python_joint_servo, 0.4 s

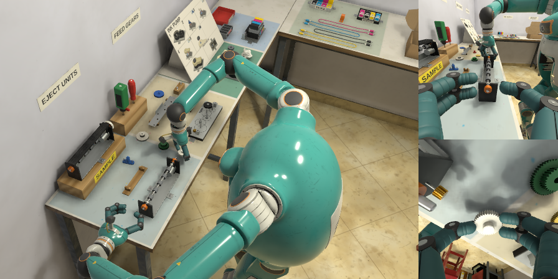R joints 90 50 -88 105 91 -79 118, 406 -133 874, -9 -9 -99, 72 -69 0, 31, tips 0 -26 129, 12 23 131, -12 23 131. L joints 49 86 -66 91 1 70 153, 404 265 995, 2 -99 -15, -100 -2 -1, 30, tips 0 24 129, 12 -23 131, -12 -23 131. Torso joints 481. Base. Camera -80 910 2149, 24 -65 -72, -92 -39 5
right.servo_j([1.579, 0.867, -1.542, 1.838, 1.585, -1.386, 2.051])
right.gripper.move(0.031)
right.move_thumb(0.000, -0.026, 0.129)
right.move_index(0.012, 0.023, 0.131)
right.move_middle(-0.012, 0.023, 0.131)
left.servo_j([0.859, 1.499, -1.152, 1.583, 0.013, 1.225, 2.666])
left.gripper.move(0.030)
left.move_thumb(0.000, 0.024, 0.129)
left.move_index(0.012, -0.023, 0.131)
left.move_middle(-0.012, -0.023, 0.131)
torso.move(0.481)
base.move(0.000, 0.000, 0.000)

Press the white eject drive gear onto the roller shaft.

right.servo_j([1.436, 1.147, -1.331, 1.957, 1.763, -1.138, 1.604])
right.gripper.move(0.017)
right.move_thumb(0.000, -0.016, 0.125)
right.move_index(0.012, 0.014, 0.127)
right.move_middle(-0.012, 0.014, 0.127)
left.servo_j([0.859, 1.498, -1.152, 1.581, 0.013, 1.226, 2.666])
left.move_thumb(0.000, 0.025, 0.130)
left.move_index(0.012, -0.022, 0.131)
